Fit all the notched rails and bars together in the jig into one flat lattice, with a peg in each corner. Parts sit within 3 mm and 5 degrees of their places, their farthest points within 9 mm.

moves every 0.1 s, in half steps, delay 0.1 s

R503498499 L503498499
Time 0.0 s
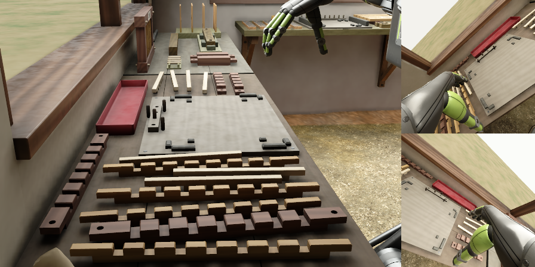C521 R539516568501600500400501504096t515488623i521606624m504606625r487607622l472604602e596500629 L551539480500600500600500496096t515512623i521394624m504394625r487393622l472396602e583508405

Rm500498500
Ri498500500m500481499r500489501l500498501
Ri496500500m500456485r500458494l502476507
Ri495500500m502445462r502437467l506446496
Rm502458456r503449447l507439468
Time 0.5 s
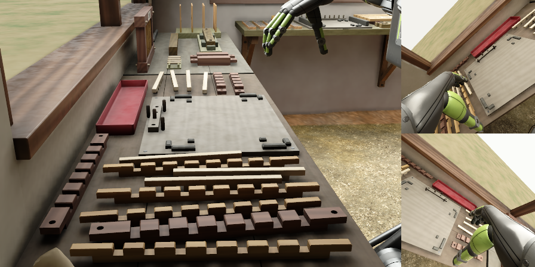C521 R539516568501600500400501504086t515488623i518605624m504573618r487578620l473590608e596500629 L551539480501600500600499496096t515512623i521394624m504394625r487393622l472396602e583508405

Ri498500500m502482468r502476456l505461455
Rr501496479l501489465
Rm500499494l500501483
Rm500500496r500500498
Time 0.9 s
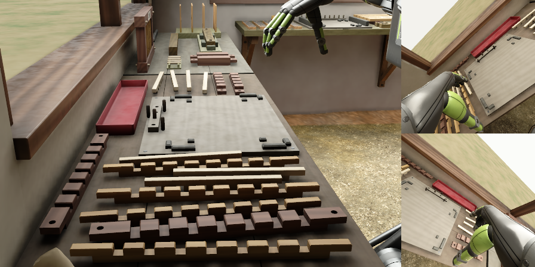C521 R539516568501600500400501504072t515488623i516605624m506544578r490539571l478539564e596500629 L551539480501600500600499496096t515512623i521394624m504394625r487393622l472396602e583508405

Rr500501496l501500497
R503500495496500500500
R506502487489500498500r500500498
R507504478483500494500r500500499e502500501
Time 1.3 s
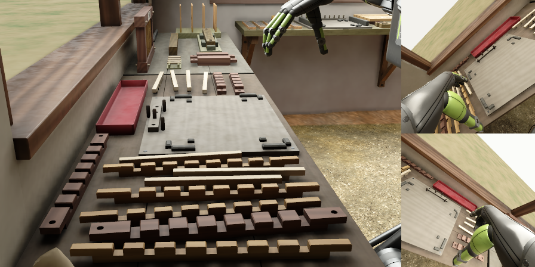C521 R539517567501600498400501504072t515488623i516605624m506544575r490540567l479539560e596500629 L551539480501600500600499496096t515512623i521394624m504394625r487393622l472396602e583508405

R510506469475502491500e507498504
R514506462467504489500e507504507
R519504455460504485500e507506507
R521500447453506480500e509504508
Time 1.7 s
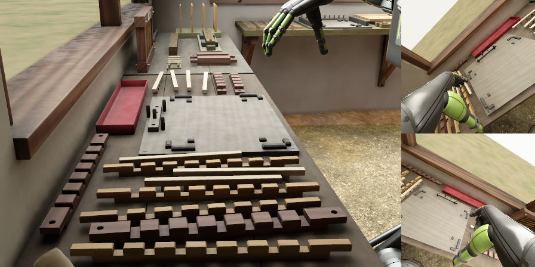C521 R542518560509597477401510505072t515488623i516605624m506544575r490540566l479539560e597501630 L551539480501600500600499496096t515512623i521394624m504394625r487393622l472396602e583508405

R523494441447510476500e511504509
R525484438440514472500e511506509
R527474439434516466500e513508510
R525460440427520459500e516510512
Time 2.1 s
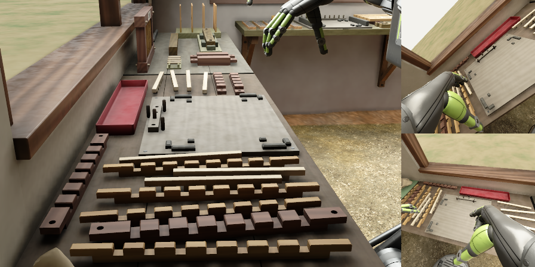C521 R547516545522577440405531505072t515488623i516605624m506544575r490540566l479539560e600501632 L551539480501600500600499496096t515512623i521394624m504394625r487393622l472396602e583508405

R520444446422526451500e516510512
R510432457417530444500e516512512
R499420468414532434500e518512513
R482412487411534428500e519512514
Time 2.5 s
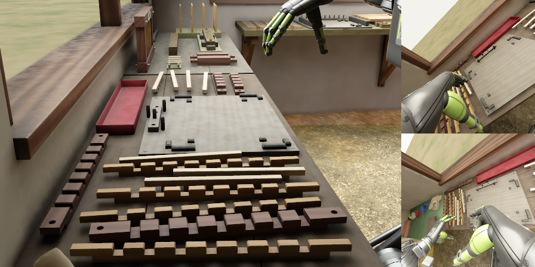C521 R550501533525520405425565494072t515488623i516605624m506544575r490540566l479539560e603503635 L551539480501600500600500496096t515512623i521394624m504394625r487393622l472396602e583508405

R467408508411536423500e519508512
R450412530408538417500e522510514
R434422556404538412500e522514514
R421442578404538409500e522516514
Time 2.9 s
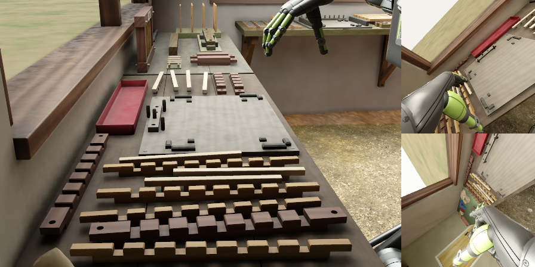C521 R540480537488451414466584457072t515488623i516605624m506544575r490540566l479539560e607505637 L551540480501600500600499496096t515512623i521394624m504394625r487393622l472396602e583508405

R412466596403538406500e524516515
R408492613400538404500e523512512
R414522623400538407500
R423550627402538408500
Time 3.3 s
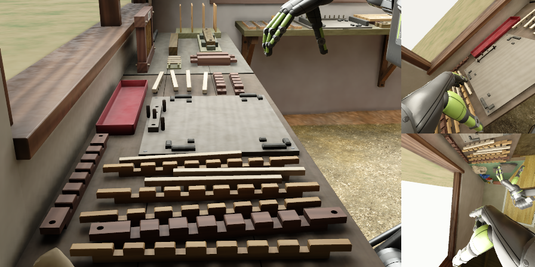C521 R517475560427439470496547412072t515488623i516605624m506544575r490540566l479539560e612508640 L551540480501600500600499496096t515512623i521394624m504394625r487393622l472396602e583508405

R437576628401540410500
R454598622402540415500
R472616612406542420500
R493624597411544423500
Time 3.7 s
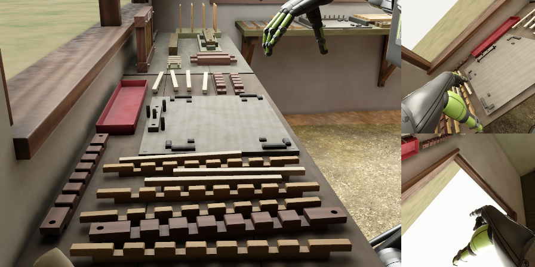C521 R503495589403498523478484404072t515488623i516605624m506544575r490540566l479539560e617510643 L551539480501600500600499496096t515512623i521394624m504394625r487393622l472396602e583508405

R513626581418544427500e522502507
R529624567423544431500
R540616553429544437500
R549606538439542443500
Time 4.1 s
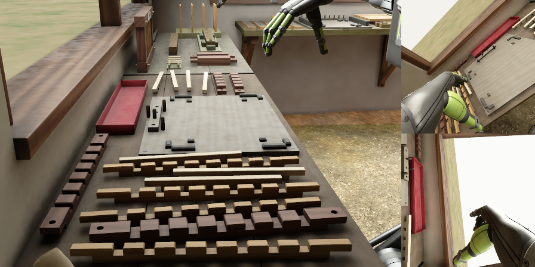C521 R507525607430564532434458438072t515488623i516605624m506544575r490540566l479539560e622512644 L551539480501600500600499496096t515512623i521394624m504394625r487393622l472396602e583508405

R554592527447540448500
R555578518453536451500
R552564511460532458500
R548550506467528465500e509496501
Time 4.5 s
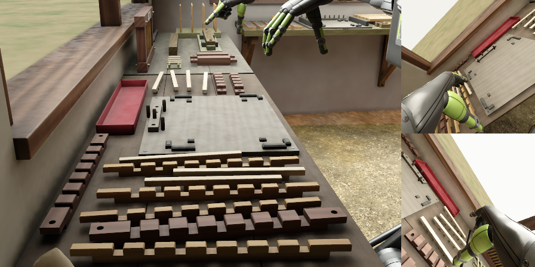C521 R520546612468593516407472475072t515488623i516605624m506544575r490540566l479539560e625515645 L551539481501600500600499496096t515512623i521394624m504394625r487393622l472396602e583508405

R544540501474522470500
R536526499480518476500
R527518498486512482500
R517510499492508490500
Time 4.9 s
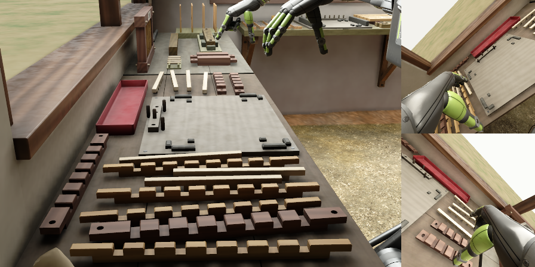C521 R529555613490599502401490494072t515488623i516605624m506544575r490540566l479539560e627515646 L551539481501600500600499496096t515512623i521394624m504394625r487393622l472396602e583508405

R508504498498504496500
hold
hold
R501496498
hold
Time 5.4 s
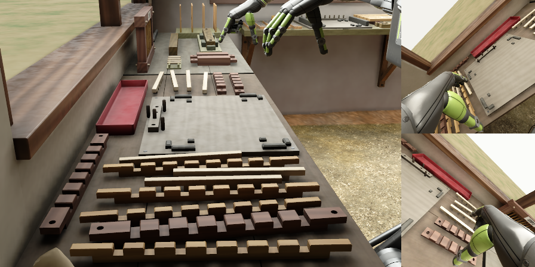C521 R531556613493600500400493497072t515488623i516605624m506544575r490540566l479539560e628515646 L551539481501600500600499496096t515512623i521394624m504394625r487393622l472396602e583508405

R501496498
hold
R502494497
hold
R502494497
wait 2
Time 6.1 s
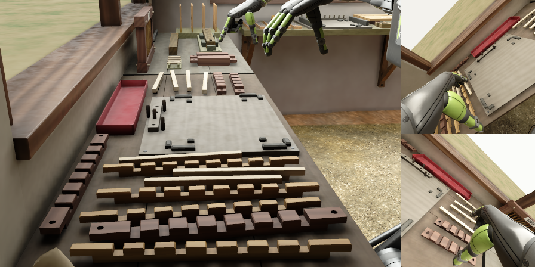C521 R531555613493600500400493497072t515488623i516605624m506544575r490540566l479539560e628515646 L551539481501600500600499496096t515512623i521394624m504394625r487393622l472396602e583508405

R499504502t500506502i500494502 L501498487
R494510506t500512501i500489501 L499498471
R486518510i500488501 L499498445
R482526514t500511500i500489500 L499498422
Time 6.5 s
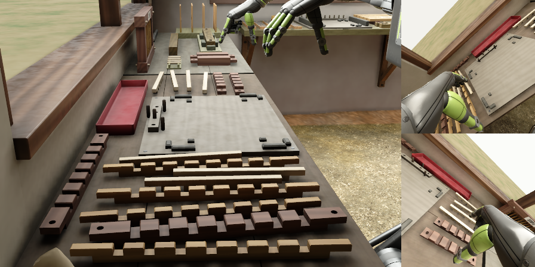C521 R530557613493600500400493497064t515493625i516599626m506544575r490540566l479539560e627515646 L551539478501600500600499496096t515512623i521394624m504394625r487393622l472396602e585509402

R477534518t500511500i500488500 L497500404
R475538522500500500500t500512500i500488500 L496500396
R473542524t500512500i500489500 L497498392
R473544524t500511500i500490500 L497498392
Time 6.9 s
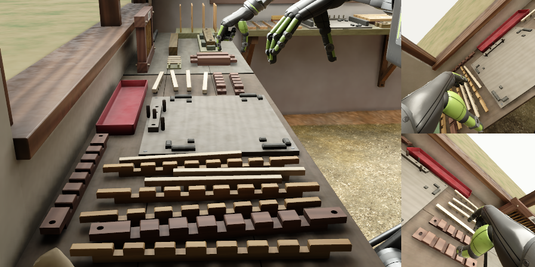C521 R525564617493600500400493497041t515508625i516584626m506544575r490540566l479539560e624516645 L550540459500600500600500496096t515512623i521394624m504394625r487393622l472396602e602513389

R476542520t500508500i500495500 L496498394
R480540516t500502500i500496500 L496498394
R486538515t500502500 L496498401
R488536511i500495499m500500499r500500499l500500499 L499500415499500502500
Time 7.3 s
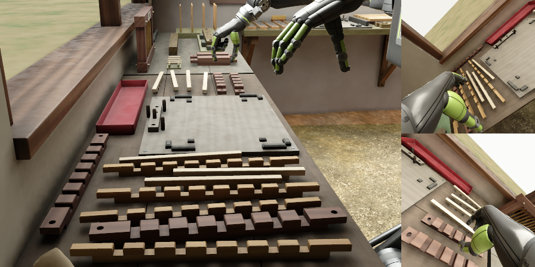C521 R519574622493600500400493497026t515518625i516575626m506544575r490540566l479539560e619518644 L549539436501600500600499496096t515512623i521394624m504394625r487393622l472396602e622517381

R490532508t500510498i500489498m500500497r500500497l500500498 L499500438
R493528507t500501500i499500500m501500500r500500499l500500499e489500495 L500498462
R497522505m500500501r500500501l500500501 L501498484
R498516503l500500501
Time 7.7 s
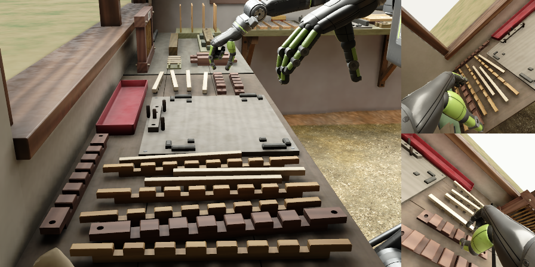C521 R517581624493600500400493497017t515524624i516568624m506544573r490540565l479539559e617519643 L549540422500600500600500496096t515512623i521394624m504394625r487393622l472396602e632517380

R502510501
Ri500501500
R503498499
hold
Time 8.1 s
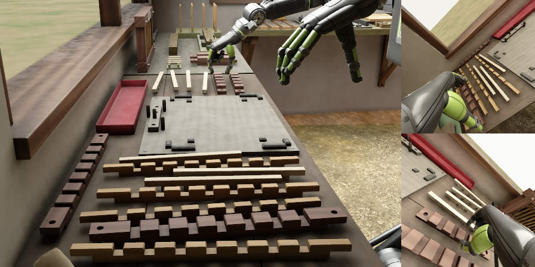C521 R516584624493600500400493497024t515520625i515574625m506544574r490540566l479539560e616519643 L549540422500600500600500496096t515512623i521394624m504394625r487393622l472396602e632517380

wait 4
R502498501 L503496499
hold
hold
hold
R502508501498500499500
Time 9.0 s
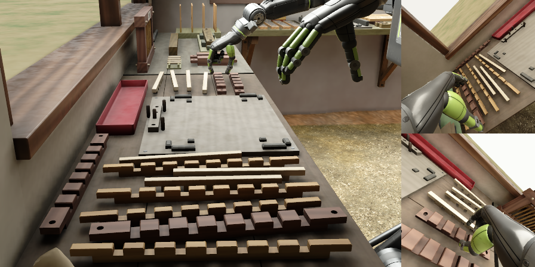C521 R516584624493600500400493497024t515520625i515574625m506544574r490540566l479539560e616519643 L549539422500600500600500496096t515512623i521394624m504394625r487393622l472396602e632517380

R502518501
R500524500
R500526500
R501524498
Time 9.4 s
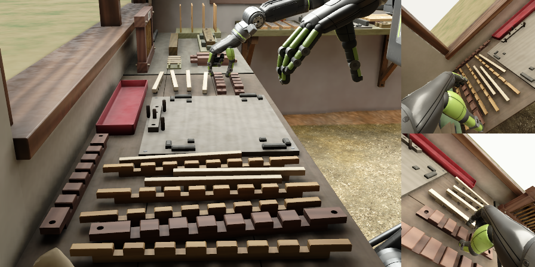C521 R516587624494600499400494497024t515520625i515574625m506544574r490540566l479539560e615520642 L549539422500600500600500496096t515512623i521394624m504394625r487393622l472396602e632517380

R501518498500500500500
hold
R502502501
hold
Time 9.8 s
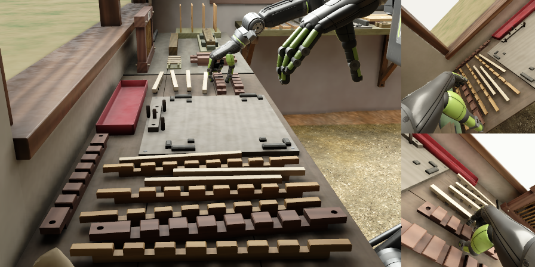C521 R516592624494600499400494497024t515520625i515574625m506544574r490540566l479539560e614521642 L549539422500600500600500496096t515512623i521394624m504394625r487393622l472396602e632517380

hold
Rt500506500i500495500
hold
Rt500506500i500495500
Rt500505500i500495500
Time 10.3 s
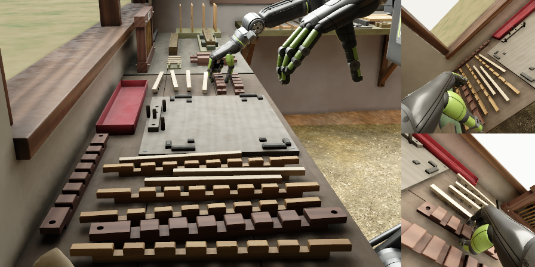C521 R516592624494600499400494497019t515524625i515571625m506544574r490540566l479539560e614522642 L549539422500600500600500496096t515512623i521394624m504394625r487393622l472396602e632517380

Rt500505500i500495500
Rt500501500i500498500
Rt501507498i501492498m500500499r500500499l500500499
Rt501514496i502486496m500500497r500500497l501500497
R503496499t501518495i502483495
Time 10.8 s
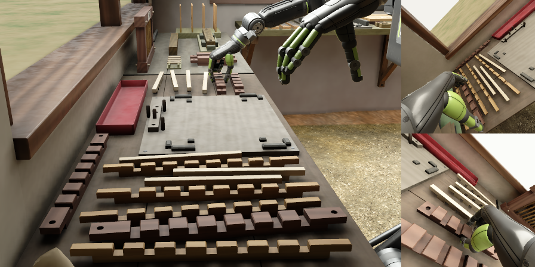C521 R516592624494600499400494497015t515526625i515568626m506544574r490540566l478539559e614522642 L549539422500600500600500496096t515512623i521394624m504394625r487393622l472396602e632517380

R503484499m500500497r500500497
R500468500t501518495i502483495m500500497r500500497l501500498
R501446498m500500497l501500498
R501430494500496500500m500500497r500500497l500500498
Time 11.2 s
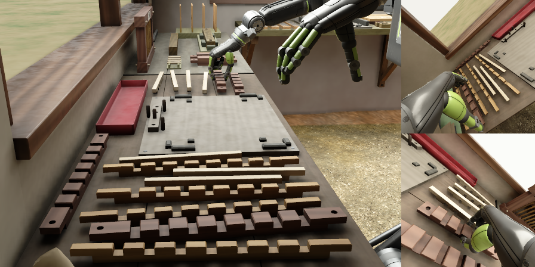C521 R516589624494600499400494497013t515527624i515567625m506544570r490540562l479539556e615521642 L549539422500600500600500496096t515512623i521394624m504394625r487393622l472396602e632517380

R499426483500486500500m500500497r500500497l500500498
R499438471500474500500
R498462461500468500500m500500497r500501497l500501498
R497484456500464500500e484494492
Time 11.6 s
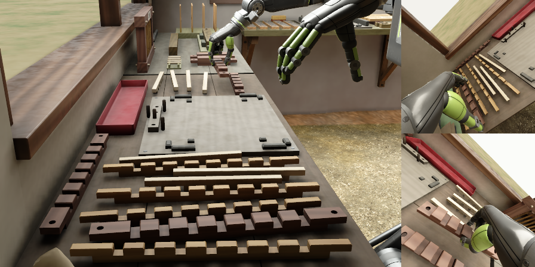C521 R516575621494600498401494487013t515527624i515567625m506544566r490540559l479539554e616518643 L549539422500600500600500496096t515512623i521394624m504394625r487393622l472396602e632517380

R496496453500462500500e478498491 L502498501
R496498453499462502500m500501498r499501499l500501499e478500491
R498498454499464502500
R497496456500462500500
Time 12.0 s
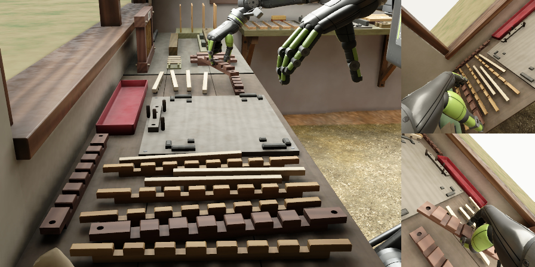C521 R515574611495600497408494461013t515527624i515567625m506544564r490541557l479541552e612518641 L549540422500600500600500496096t515512623i521394624m504394625r487393622l472396602e632518380

R497498456500462500500r500502499l500501499
R498498454499462502500
R498498454499462502500
R497496456500464500500
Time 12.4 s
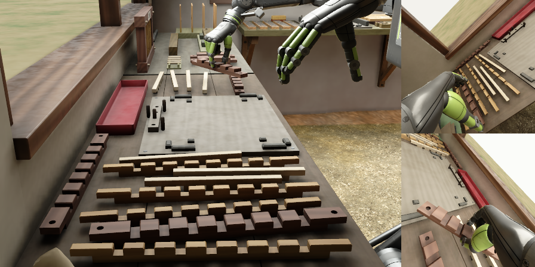C521 R514574601495600495423493437014t515527624i515567625m506545563r490543556l478542551e606519638 L549539422500600500600500496096t515512623i521394624m504394625r487393622l472396602e632518380

R497496456500464500500
R498498454500462500500
R498498454500462500500
R498496454499464502500
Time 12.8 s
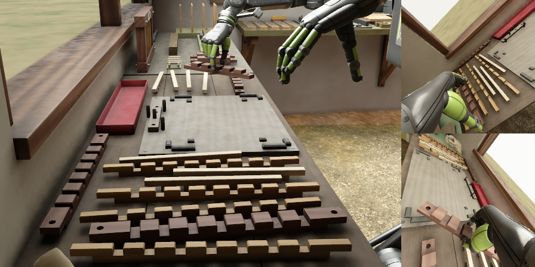C521 R513574591497600494443493418014t515527624i515567625m506545563r490543556l478542551e599521634 L549539422500600500600500496096t515512623i521394624m504394625r487393622l472396602e632518380

R499498457499464502500e461500471
R497498456500462500500
R497496456500462500500
R498500454498464499500
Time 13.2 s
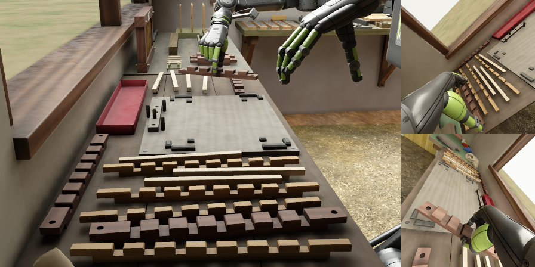C521 R513573582498600493468492406014t515527624i515567625m506545563r490543556l478542551e590522627 L549539422500600500600500496096t515512623i521394624m504394625r487393622l472396602e632518380

R498504458500468500500
R497510463500470500500
R499522468500472500500
R500532474500478500500
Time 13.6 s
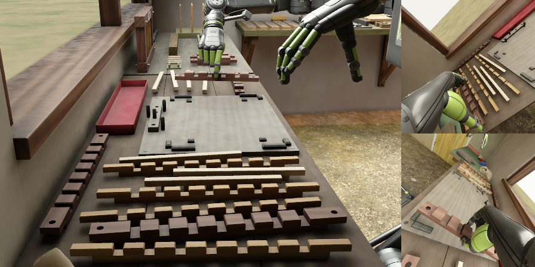C521 R512575572501600492492492401014t515527624i515567625m506545563r490543556l478542551e582524618 L549539422500600500600500496096t515512623i521394624m504394625r487393622l472396602e632518380

R500532486500488500500
R500526496500494500500
R503514499
hold
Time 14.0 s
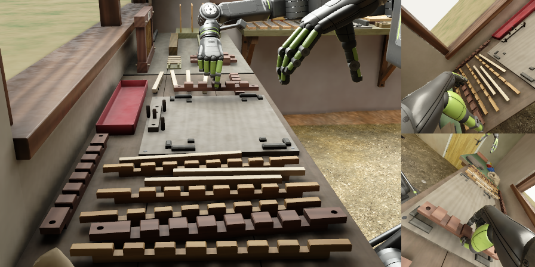C521 R512582569502600492503492400014t515527624i515567625m506545563r490543556l478542551e578528613 L549539422500600500600500496096t515512623i521394624m504394625r487393622l472396602e632518380

R503498502
hold
hold
hold
hold
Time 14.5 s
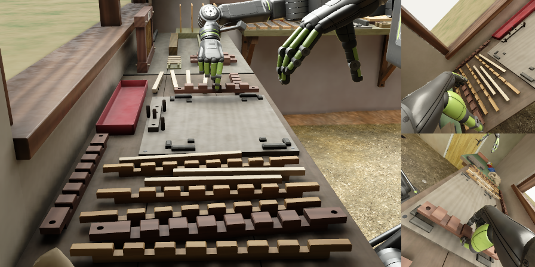C521 R512582568502600492504492400014t515527624i515567625m506545563r490543556l478542551e578528613 L549539422500600500600500496096t515512623i521394624m504394625r487393622l472396602e632518380

R501510503502500501500
R500520504504500500500
R502522504
R503516502e499504497
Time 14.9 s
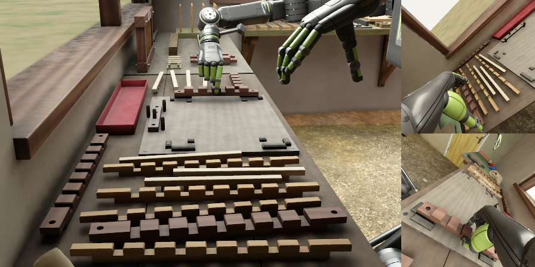C521 R512586569502600494504494400014t515527624i515567625m506545563r490543556l478542551e578529612 L549539422500600500600500496096t515512623i521394624m504394625r487393622l472396602e632518380

R503514502e499502497
R501510503e500502496
R501506503
hold
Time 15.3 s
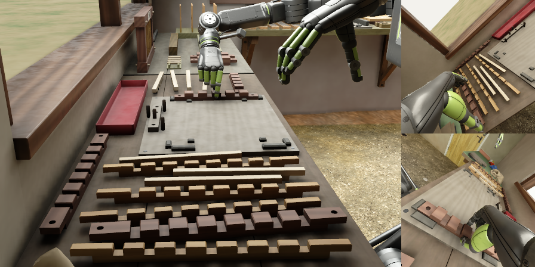C521 R512589569502600494504494400013t515528624i515567625m506545563r490543556l478542551e578530612 L549539422500600500600500496096t515512623i521394624m504394625r487393622l472396602e632517380

R502500504
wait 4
R502498501t501509498i502491498
Rt500499500i500499500
Rt500498500i500502500
R503496499t500496500i500504500
Rt500491500i500508500m500499503r500499502l500499501
R502494501m500499507r500497503l501498505
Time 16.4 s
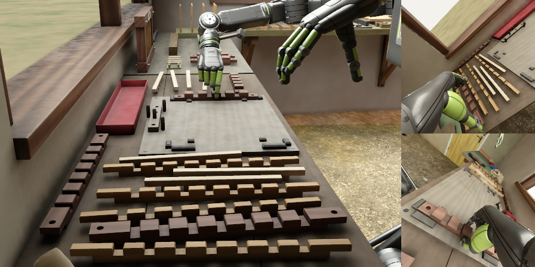C521 R512589569502600494504494400017t515525624i515570626m506545563r490543556l478542551e578530611 L549539422500600500600500496096t515512623i521394624m504394625r487393622l472396602e632517380

R502484501t500495500i500503500m500498507r500498506l500499503
R502468501m500500506r500499504l501499506
R502444501m500500505
R503428502r500500502l501499504
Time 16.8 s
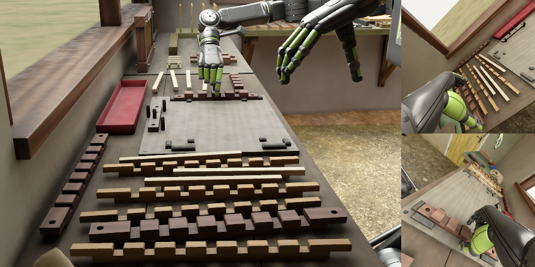C521 R512586569502600494504494400026t515518624i515576626m506543570r490540561l478540555e578529612 L549539422500600500600500496096t515512623i521394624m504394625r487393622l472396602e632517380

R503438502r500500502
R502456501r500500502e502476501
R502478501r500500502
Rr500500502
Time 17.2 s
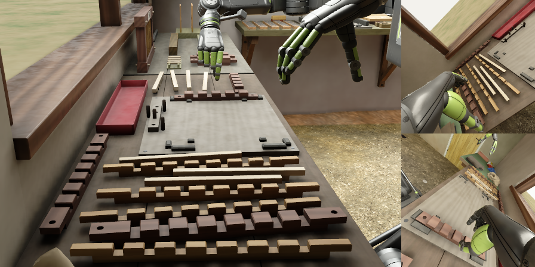C521 R512573569501600494504494400027t515518624i515576626m506543574r490540564l479539559e578523613 L549539422500600500600500496096t515512623i521394624m504394625r487393622l472396602e632517380

Rr500500502
R502498501
B500501499
B503507493
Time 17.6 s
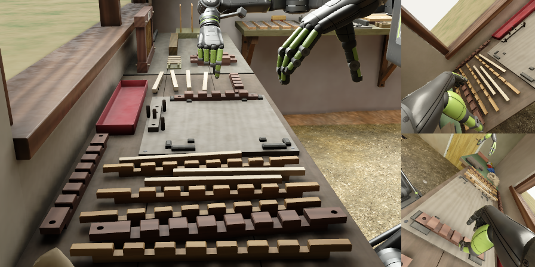C521 R512573569502600494504494400027t515518624i515576626m506543574r490540566l479539559e578522613 L549539422500600500600500496096t515512623i521394624m504394625r487393622l472396602e632517380

B508519482
B514533469
B519544458
B522551452
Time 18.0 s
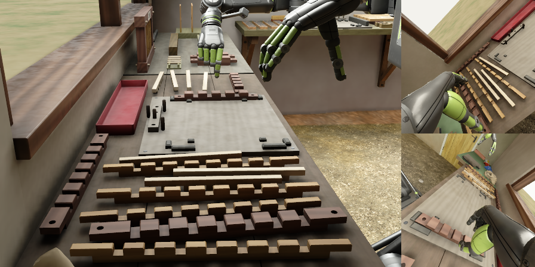C521 R512573570501600494497494400027t515518624i515576626m506543574r490540566l479539559e580522609 L539539420499600499599500489096t515512623i521394624m504394625r487393622l472396602e622517374

B524554449
B523552451
B520546456
B515536465
